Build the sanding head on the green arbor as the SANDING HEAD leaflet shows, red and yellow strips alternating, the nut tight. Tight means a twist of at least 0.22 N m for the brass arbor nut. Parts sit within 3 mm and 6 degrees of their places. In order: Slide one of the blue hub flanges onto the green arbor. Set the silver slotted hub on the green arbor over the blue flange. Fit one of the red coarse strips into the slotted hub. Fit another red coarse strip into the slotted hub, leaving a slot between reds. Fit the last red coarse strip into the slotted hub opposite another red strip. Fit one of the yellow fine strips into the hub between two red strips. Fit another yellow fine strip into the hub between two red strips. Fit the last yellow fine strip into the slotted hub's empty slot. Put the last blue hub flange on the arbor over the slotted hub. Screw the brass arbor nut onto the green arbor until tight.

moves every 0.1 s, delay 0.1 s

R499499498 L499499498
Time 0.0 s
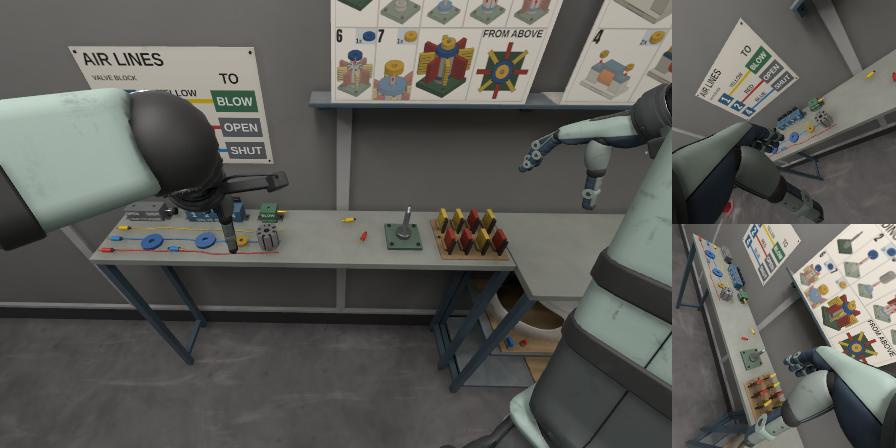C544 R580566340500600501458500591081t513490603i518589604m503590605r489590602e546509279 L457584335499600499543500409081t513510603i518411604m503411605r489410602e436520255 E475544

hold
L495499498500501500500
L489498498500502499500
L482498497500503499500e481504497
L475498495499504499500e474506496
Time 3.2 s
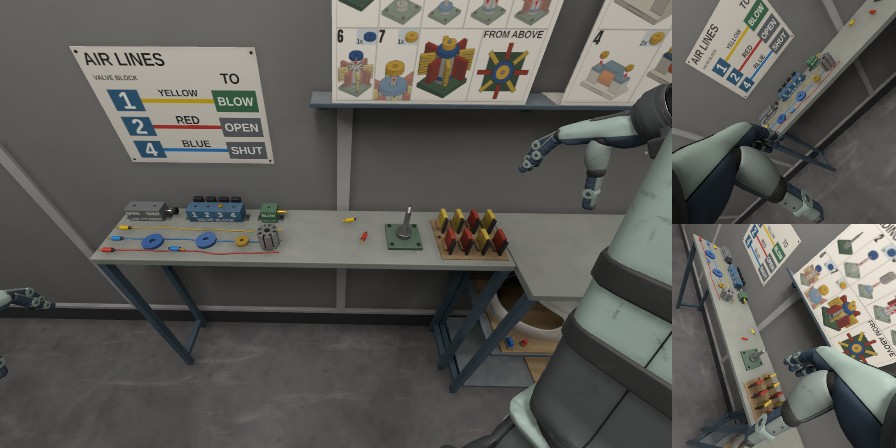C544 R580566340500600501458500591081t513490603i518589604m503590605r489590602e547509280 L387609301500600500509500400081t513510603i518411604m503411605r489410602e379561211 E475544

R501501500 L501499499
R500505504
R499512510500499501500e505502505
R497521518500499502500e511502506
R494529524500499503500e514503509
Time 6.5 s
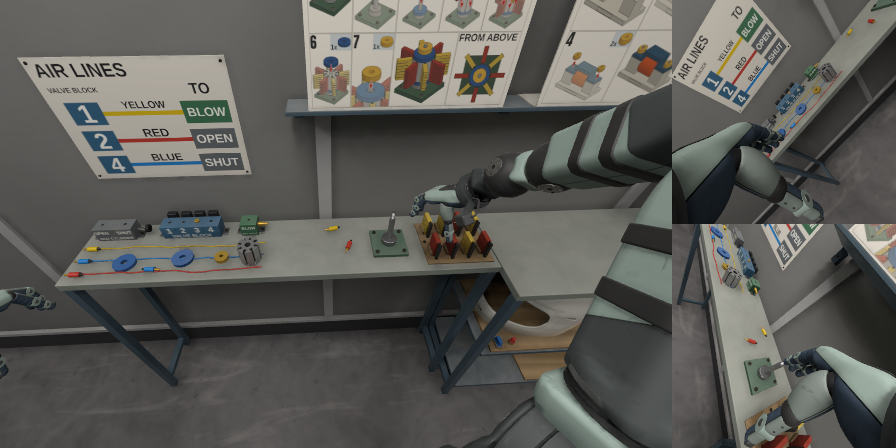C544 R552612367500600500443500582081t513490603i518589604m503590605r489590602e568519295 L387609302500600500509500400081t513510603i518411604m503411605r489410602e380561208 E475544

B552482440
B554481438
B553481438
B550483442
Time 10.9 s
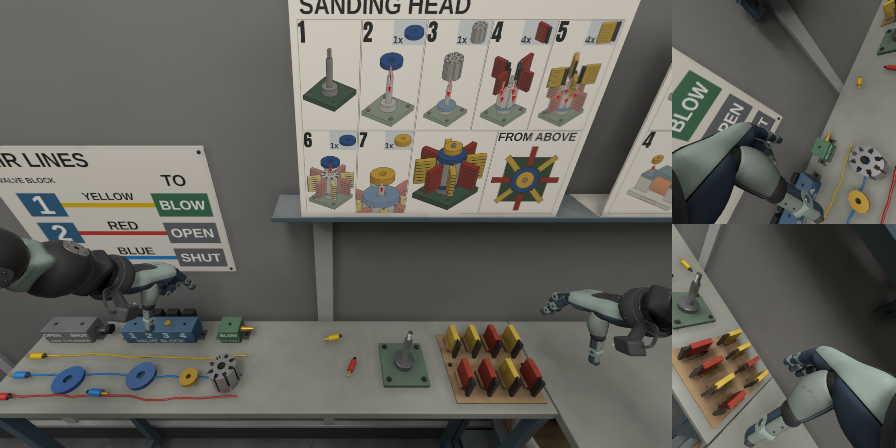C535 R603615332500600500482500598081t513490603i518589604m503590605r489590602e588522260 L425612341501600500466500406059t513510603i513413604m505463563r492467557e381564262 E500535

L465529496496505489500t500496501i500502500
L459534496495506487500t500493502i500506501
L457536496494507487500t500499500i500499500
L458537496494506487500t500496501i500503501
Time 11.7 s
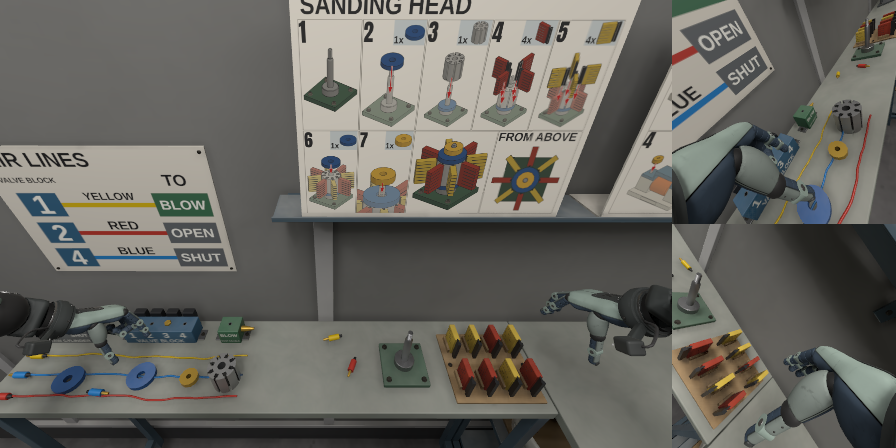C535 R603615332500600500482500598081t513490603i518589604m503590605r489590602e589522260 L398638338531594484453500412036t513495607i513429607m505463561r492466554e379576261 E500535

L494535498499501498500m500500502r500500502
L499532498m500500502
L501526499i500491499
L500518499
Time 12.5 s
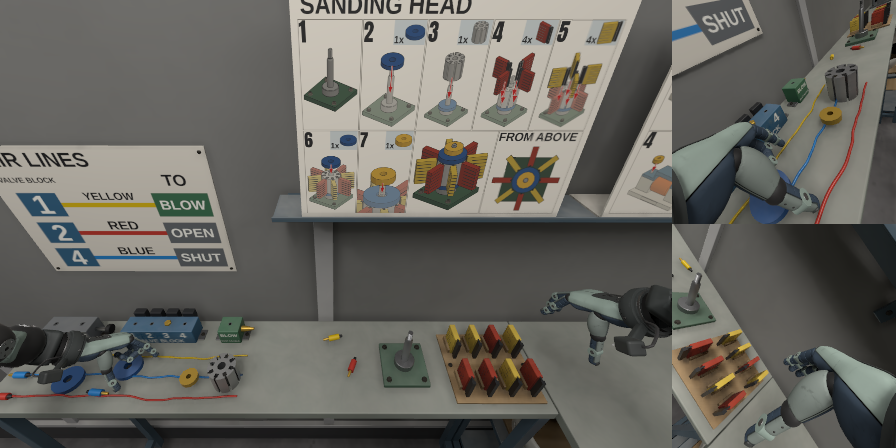C535 R603615332500600500482500598081t513490603i518589604m503590605r489590602e589522259 L392660337536591479450500413050t513503605i513418605m505463562r492466555e381583268 E500535

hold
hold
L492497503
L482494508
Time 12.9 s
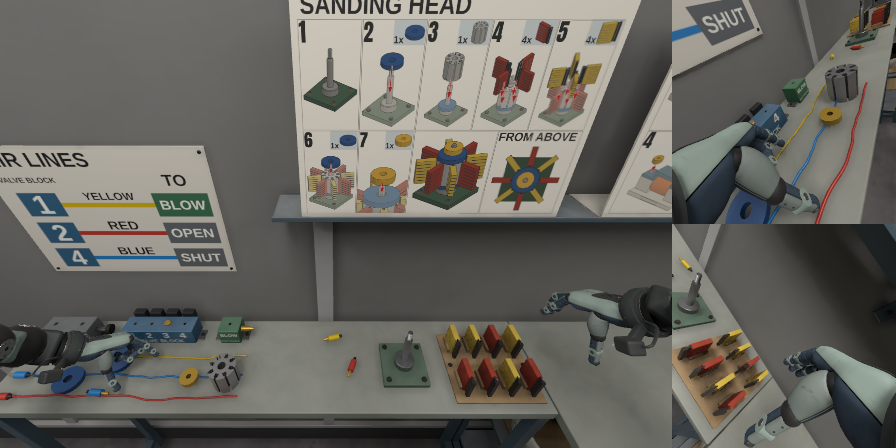C535 R603615332500600500482500598081t513490603i518589604m503590605r489590602e589522260 L392660338535591480450500413050t513504605i513418605m505463562r492466555e381583268 E500535

L474493512
L471493514
L473496514
L477500511
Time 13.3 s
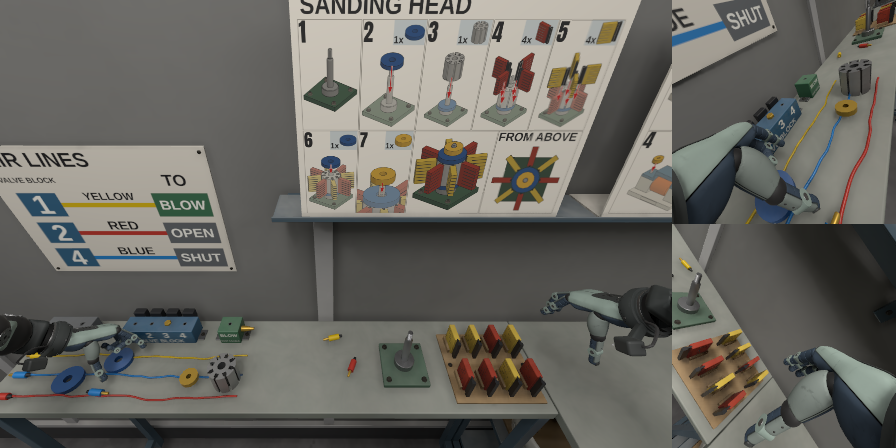C535 R603615332500600500482500598081t513490603i518589604m503590605r489590602e589522260 L382657342536591480450500413050t513504605i513418605m505463562r492466555e386585277 E500535

L485505507501499500500e522534519
L493508501500499501500e510529506
Le502516499
L500501497
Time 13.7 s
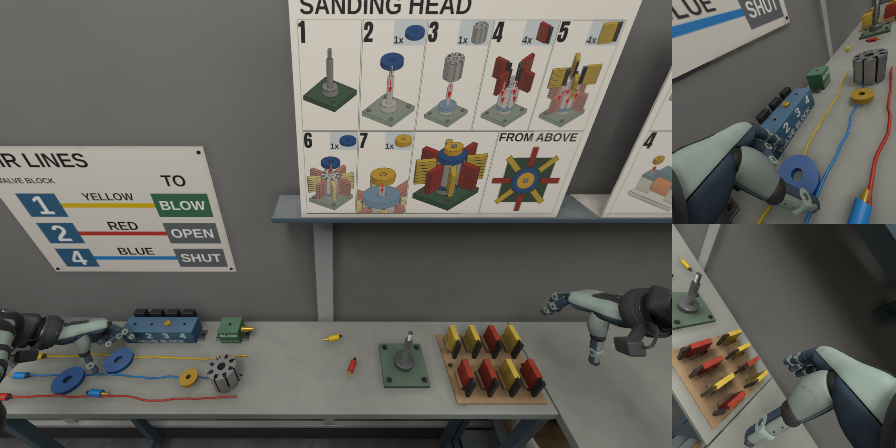C535 R603615332500600500482500598081t513490603i518589604m503590605r489590602e589522259 L375659346536591480451500413050t513504605i513418605m505463562r492466555e394598284 E500535

L501499498501500500500
hold
L501499499t500499500i500501500
L500502500500495500500t500497501i500503501
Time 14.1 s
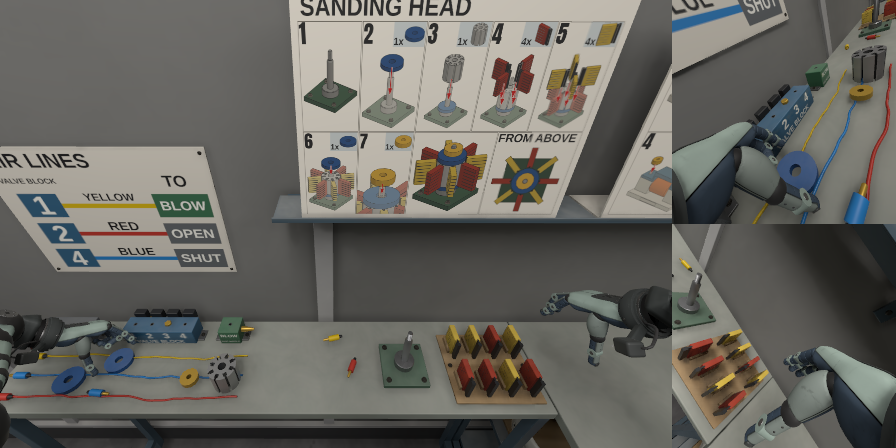C535 R603615332500600500482500598081t513490603i518589604m503590605r489590602e589522260 L374660346535591480451500413050t513504605i513418605m505463562r492466555e394600284 E500535

L500506500500491500500t500484501i500515501m500500498r500500499
L500508499501492500500t500498500i500501500m500500501r499500500
L501510499501496500500t500490500i500510500m500500499r500500499
L501507499t500507499i500493499m500500501r500500501
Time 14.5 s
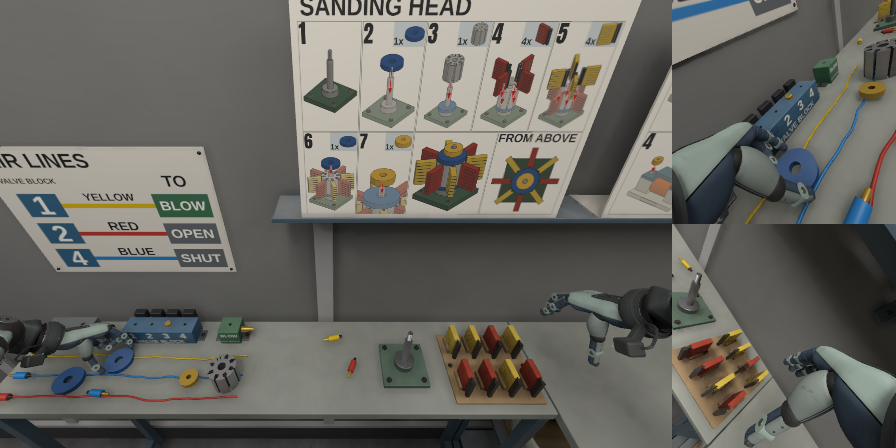C535 R603615332500600500482500598081t513490603i518589604m503590605r489590602e589522260 L374663347537591483459500409036t513494606i513428607m505463561r492466555e390596281 E500535

hold
hold
Lt499505499
L501499498
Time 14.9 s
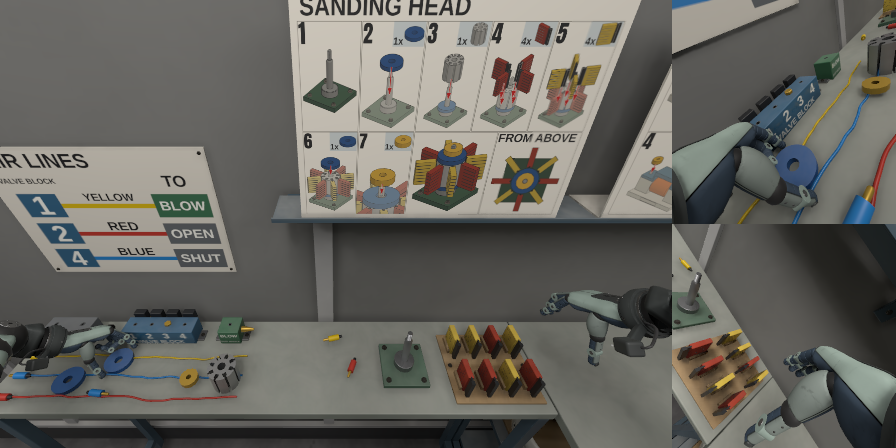C535 R603615332500600500482500598081t513490603i518589604m503590605r489590602e589522260 L374665347537591484459500409045t513500605i513421606m505463562r492466556e391598281 E500535

hold
Lt500498500i500502500
Lt500493500i500506500
Lt500490500i500509500
Lt499488500i500510500
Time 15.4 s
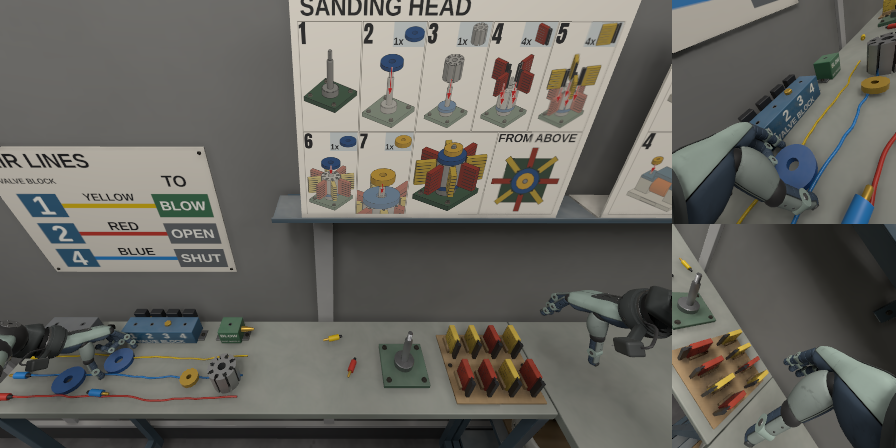C535 R603615332500600500482500598081t513490603i518589604m503590605r489590602e589522260 L374665346537591484459500409044t513500604i513423606m505463562r492466556e391598281 E500535

Lt499498500i500501500
Lt500492500i501507500m500500499r500500499
Lt500484499i501515498m500500497r500500497
Lt501478497i502521496
L501496499m500500497
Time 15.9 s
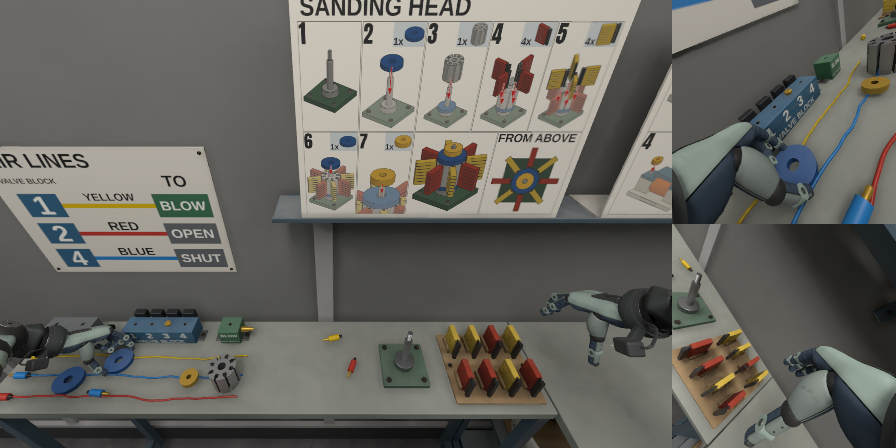C535 R603615332500600500482500598081t513490603i518589604m503590605r489590602e589522260 L374665347537591484459500409033t513493605i513430606m505463562r492466555e391598281 E500535

L501489499t501476496i502521496m500500497r500500498
L501478499r500500498
L502468498m500500497r500500498
L507464498r500500498
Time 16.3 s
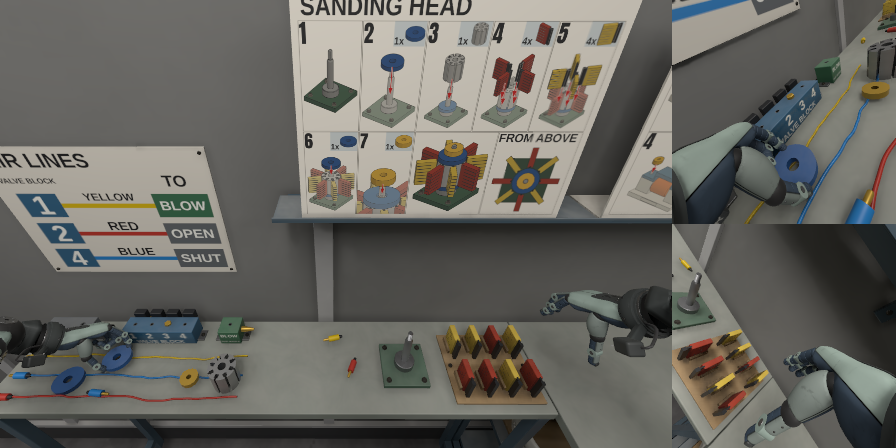C535 R603615332500600500482500598081t513490603i518589604m503590605r489590602e589522259 L374661346537591484459500409032t513491605i513431605m505463557r492466552e389593279 E500535

L515466498
L525471499500501500500m500500498r500500498
L536478498e495472487
L546484498500502500500e495479486
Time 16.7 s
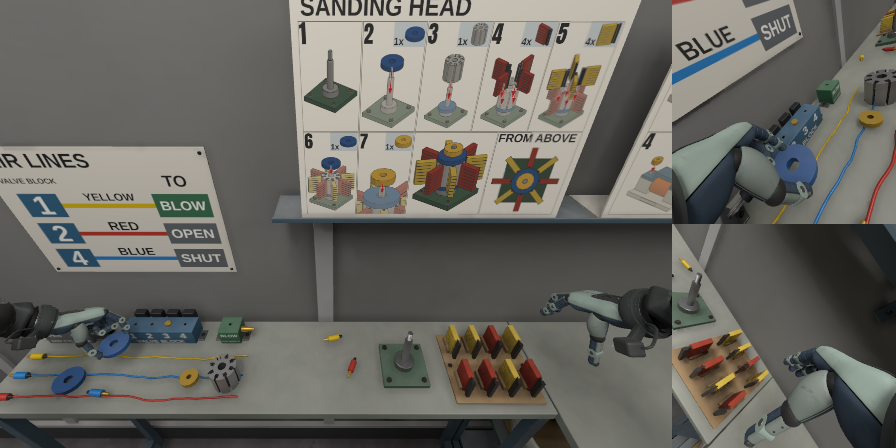C535 R603615332500600500482500598081t513490603i518589604m503590605r489590602e589522260 L380648346537591484459500409032t513491605i513431605m505463555r492466550e385577274 E500535

L552488498m500499499r500499499
L554490499500502500500
L555492499500502500500
L555492499500502500500r500499499
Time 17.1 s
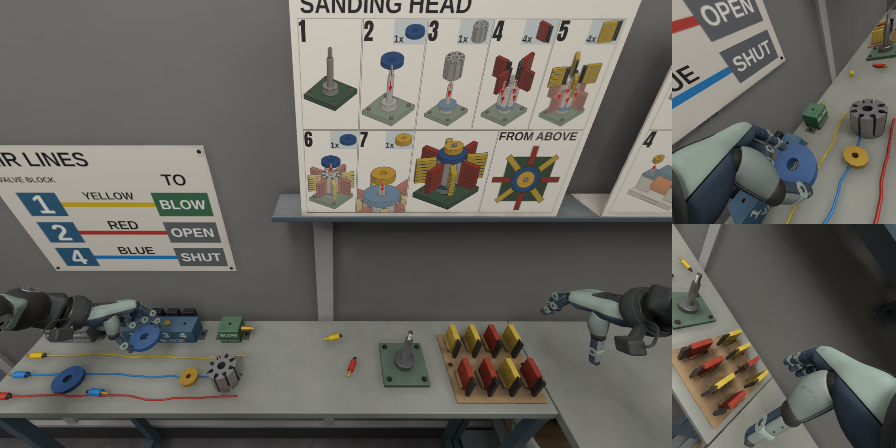C535 R603615332500600500482500598081t513490603i518589604m503590605r489590602e588522259 L401642346537591483457500410032t513491605i513431605m505463553r492465548e383569269 E500535

L555492498500502499500
L555491498500502499500
L554492498500502500500
L554492499500502500500
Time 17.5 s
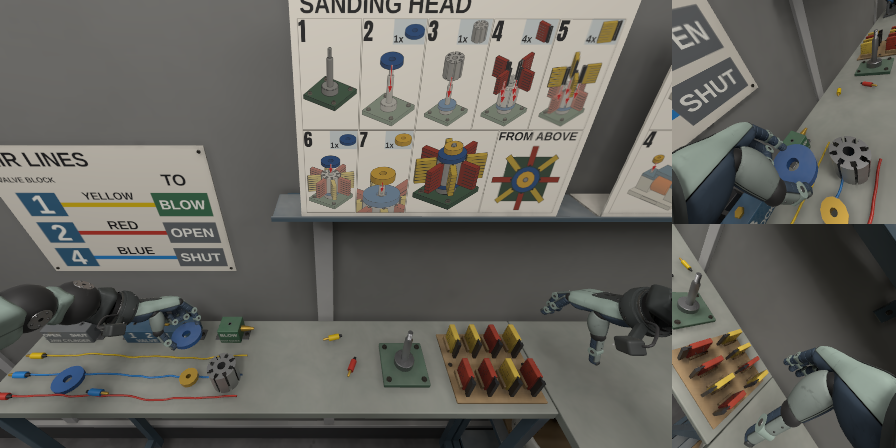C535 R603615332500600500482500598081t513490603i518589604m503590605r489590602e588522259 L424639346536591482455500411032t513491605i513431605m505462553r492464547e384565270 E500535

L555492499500502500500
L555492498500502499500e513496518
L555492498500502499500
L553493498
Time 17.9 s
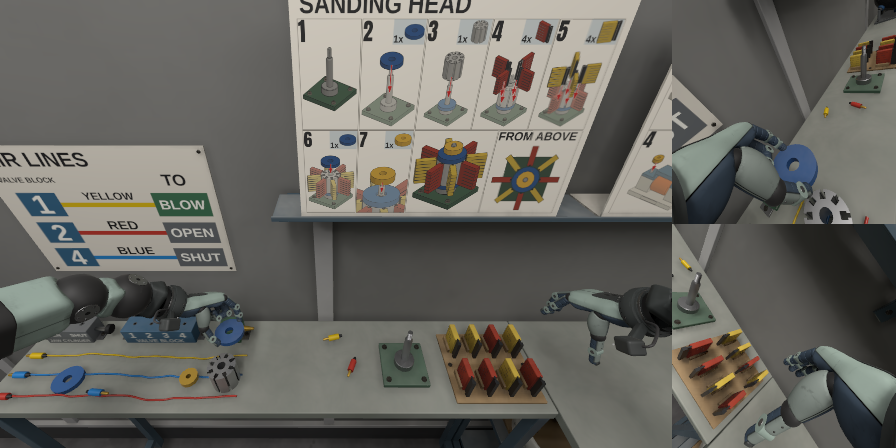C535 R603615332500600500482500598081t513490603i518589604m503590605r489590602e588522259 L447636346536591480452500412032t513491605i513431605m505462553r492464547e389562276 E500535

L554492498501502500500
L554492498
L555492498500502500500
L554492498500502499500
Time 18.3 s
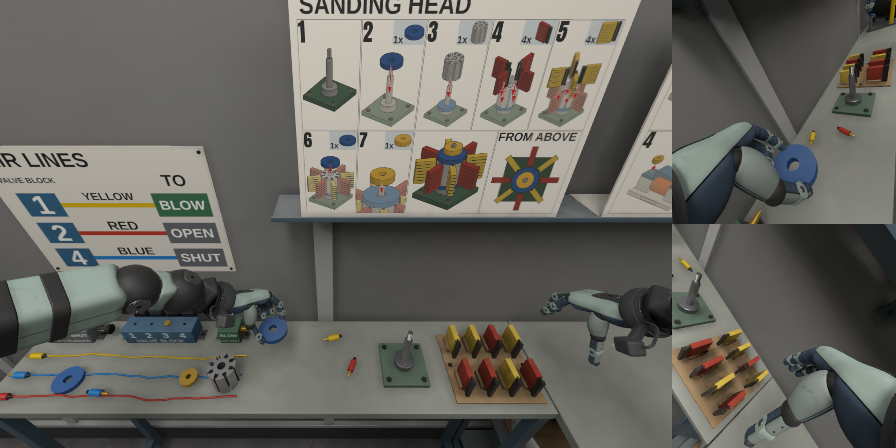C535 R603615332500600500482500598081t513490603i518589604m503590605r489590602e588522259 L470633346535591480450500414032t513491605i513431605m505462553r492464547e399558286 E500535

L553492498500502499500
L553492498e535497521
L554492498500502500500e537498520
L554493498t502477496
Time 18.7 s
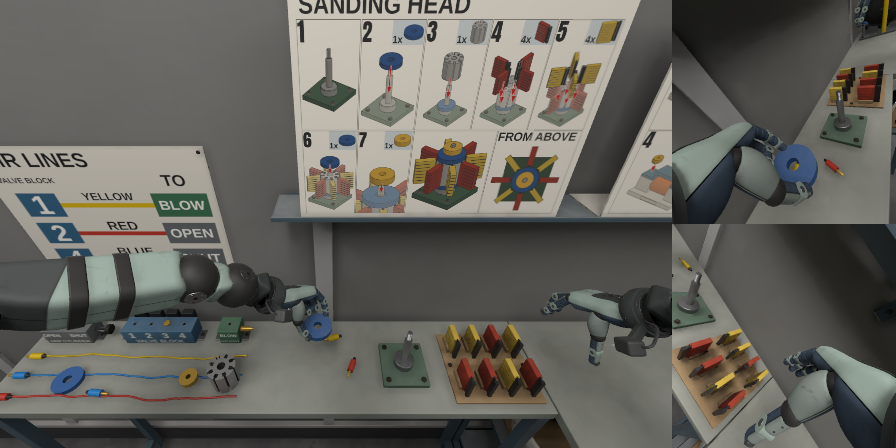C535 R603615332500600500482500598081t513490603i518589604m503590605r489590602e588522259 L493630346535591479448500415032t513491605i513431605m505462553r492464547e413555295 E500535

L552493498501502500500
L551494498
L548496498500501499500
L544498498500502499500
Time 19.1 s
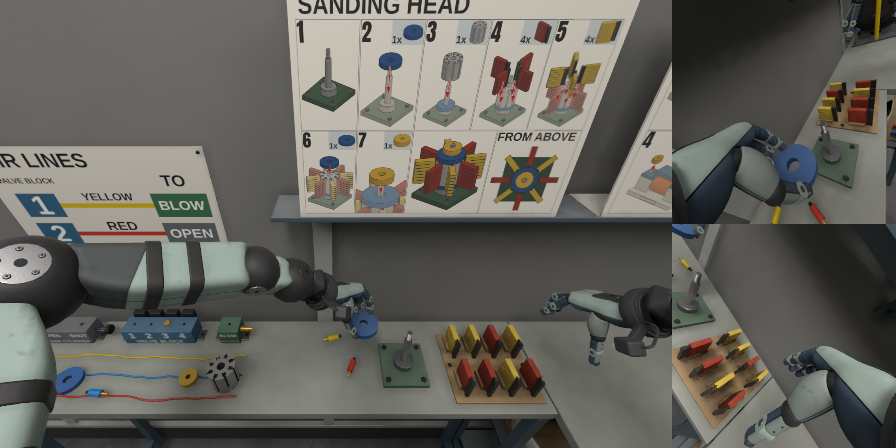C535 R602615332500600500482500598081t513490603i518589604m503590605r489590602e588522259 L515628345534591478445500416032t513491605i513431605m505462553r492464547e430554302 E500535

L540501498
L534502498
L528502498500501500500
L518500499
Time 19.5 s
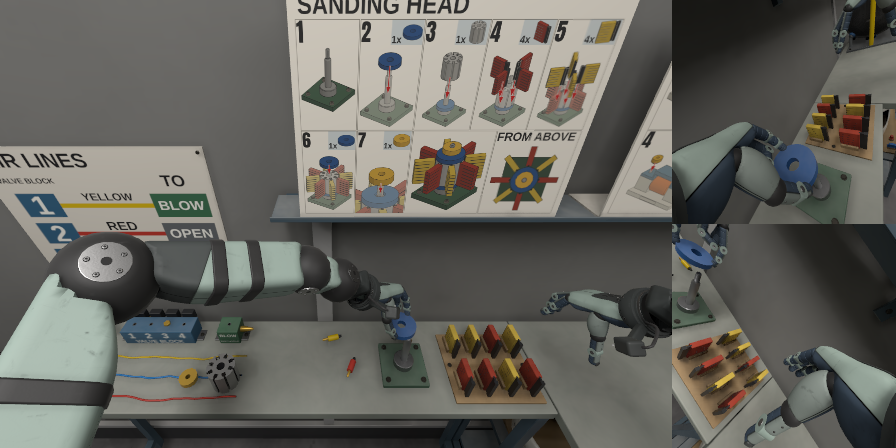C535 R602615332500600500482500598081t513490603i518589604m503590605r489590602e588522259 L533629345534591477443500418032t513491605i513431605m505462553r492464547e445556304 E500535

L507500499
L500499499
hold
hold
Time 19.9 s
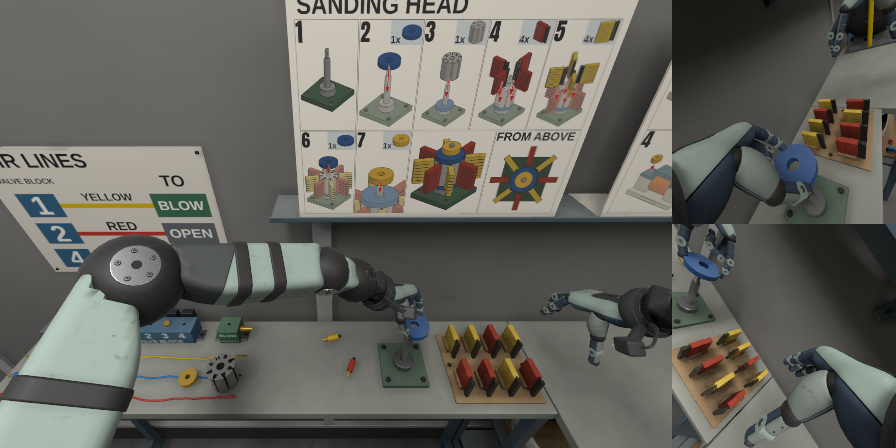C535 R602615332500600500482500598081t513490603i518589604m503590605r489590602e588522259 L538629345534591477443500418032t513491605i513431605m505462553r492464547e450557305 E500535

hold
hold
L498500499
hold
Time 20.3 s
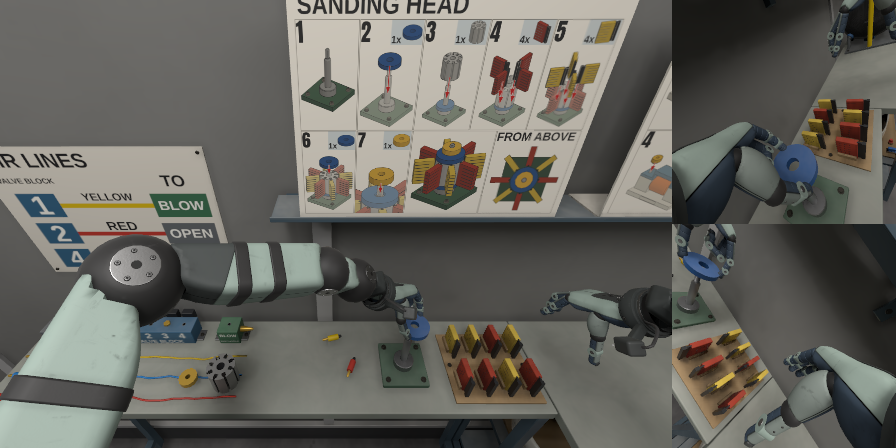C535 R602615332500600500482500598081t513490603i518589604m503590605r489590602e588522259 L538629345534591477443500418032t513491605i513431605m505462553r492464547e450557305 E500535

L498499499
hold
hold
L497503499
L496508499
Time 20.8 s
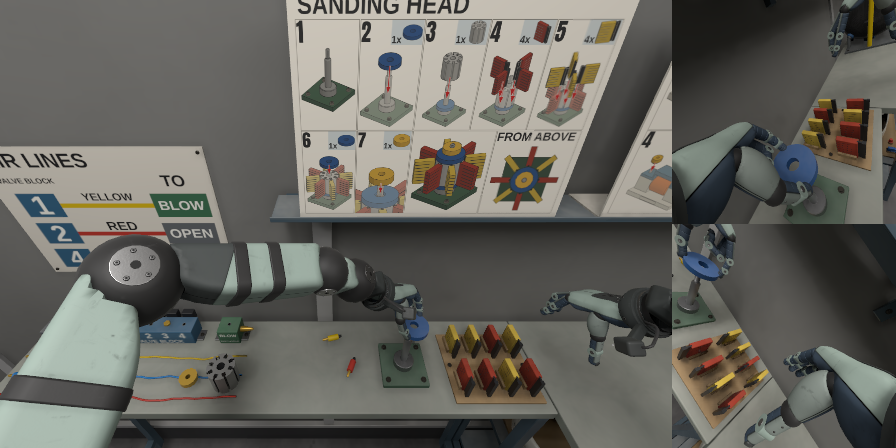C535 R602615332500600500482500598081t513490603i518589604m503590605r489590602e588522259 L538629345534591477443500418032t513491605i513431605m505462553r492464547e450557305 E500535

L496515500500500501500e499513504
L497519500t503477496e501516505
L498523500e503516505
L499524499
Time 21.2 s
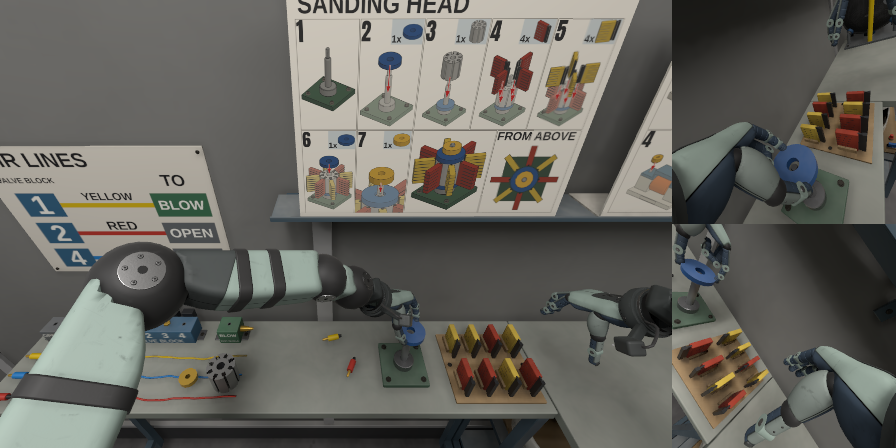C535 R602615332500600500482500598081t513490603i518589604m503590605r489590602e588522259 L537634345533591476443499418032t513491605i513431605m505462553r492464547e449561306 E500535

L499524499
L499525499
L499524499
L499523499
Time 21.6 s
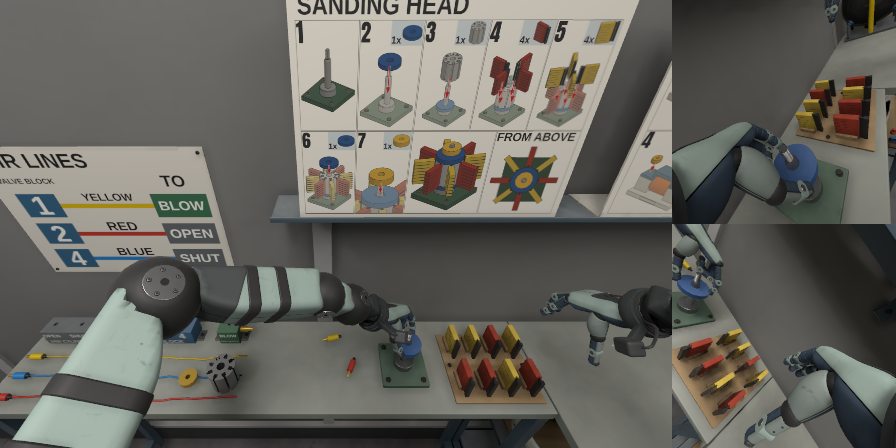C535 R602615332500600500482500598081t513490603i518589604m503590605r489590602e588522259 L536646345533592476443499418032t515491605i513431605m505462553r492464547e451568308 E500535

L499519499
L499515499
L499510499
L499507499t500477496
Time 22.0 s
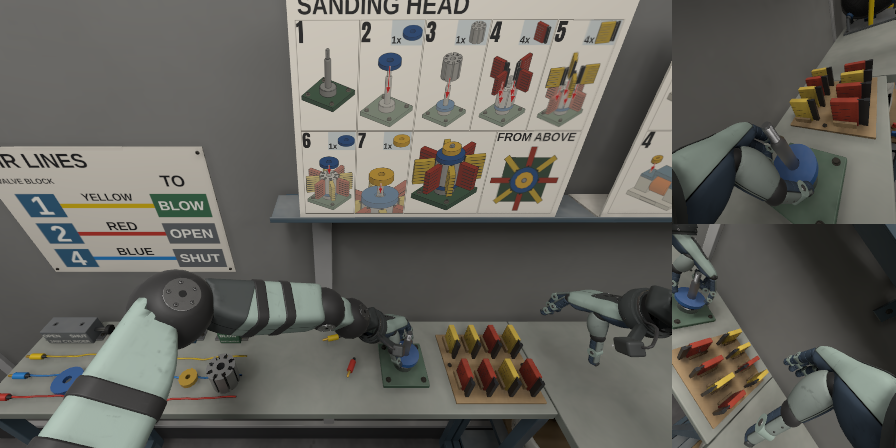C535 R602615332500600500482500598081t513490603i518589604m503590605r489590602e588522259 L536655345533592476443499418032t515491605i513431605m505462553r492464547e452573309 E500535

L499503499
hold
hold
L499499499t500488499i500511499
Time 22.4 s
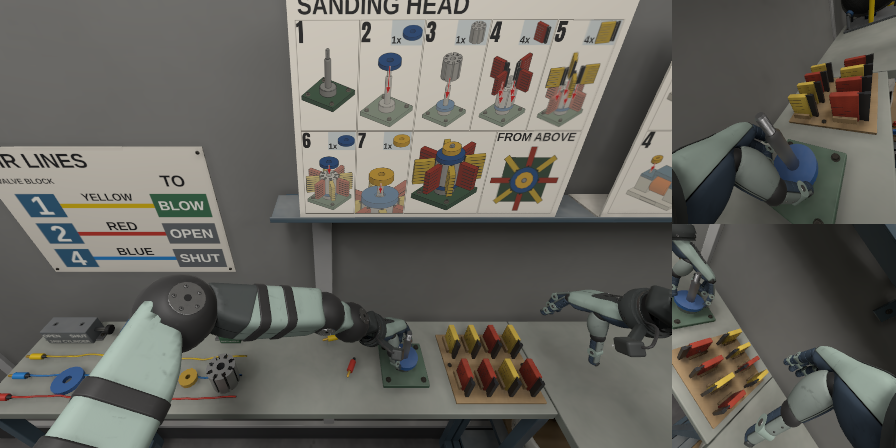C535 R602615332500600500482500598081t513490603i518589604m503590605r489590602e588522259 L536657345533592477443499418032t514491605i513431605m505462553r492464547e452575309 E500535

Lt501500500i500501500
Lt500501500i500499500
L499498499
L497492500t500501500
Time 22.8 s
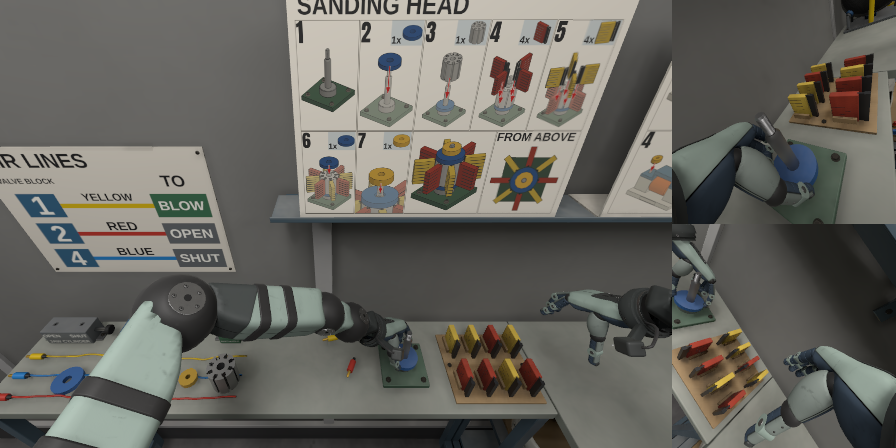C535 R602615332500600500482500598081t513490603i518589604m503590605r489590602e588522259 L536657345533592477443499418035t515493605i513430605m505462553r492464547e452575309 E500535

L495483502i500499500
L494473502t500504500i500496500m500500501r500500501
L494465502t499507500i500492500m500501504r500501504
L493458502i500493500m500501506r500501504
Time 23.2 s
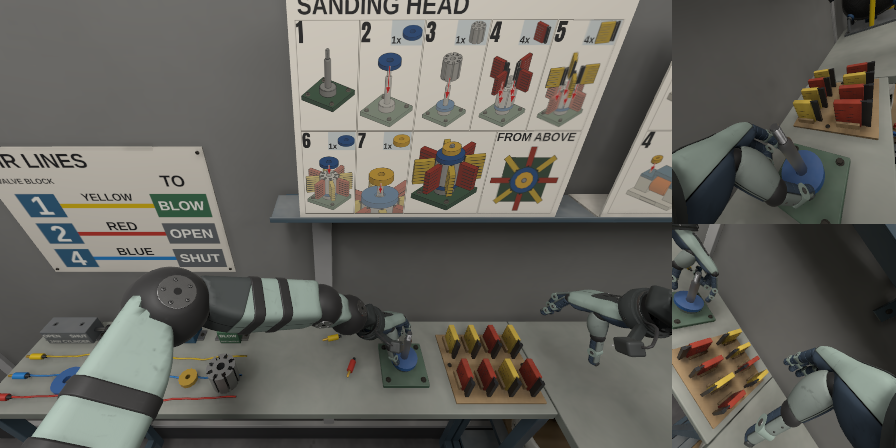C535 R602615332500600500482500598081t513490603i518589604m503590605r489590602e588522259 L535651346533592477443500418037t514495605i513428605m505462553r492464547e451570308 E500535

L490457501t499504500i500495500m500501506r500501505e487476494
L482463499500501500500i500498500m500500505r500501504
L472472497500502500500t499500500r500501504
L461483496500502500500
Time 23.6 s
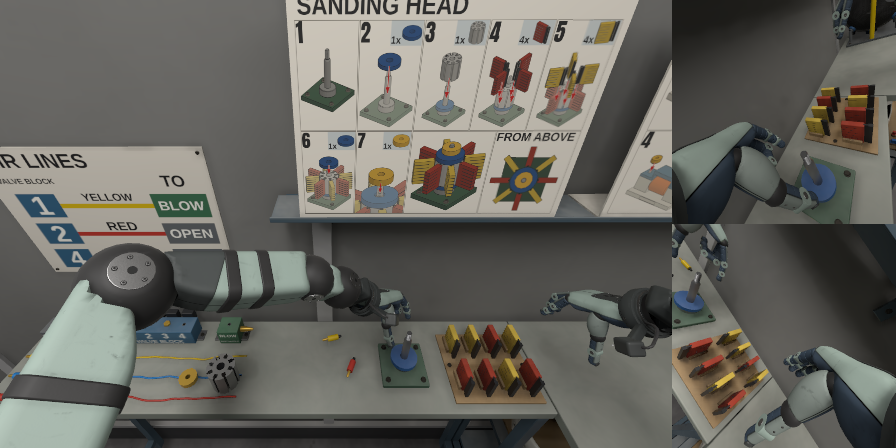C535 R602615332500600500482500598081t513490603i518589604m503590605r489590602e588522259 L531634347533592477442500418046t513501605i513421605m505464560r492466553e444560306 E500535

L452494495500503500500m500500501
L447501494500503500500
L445505494500503500500
L445507493500503500500e457506486
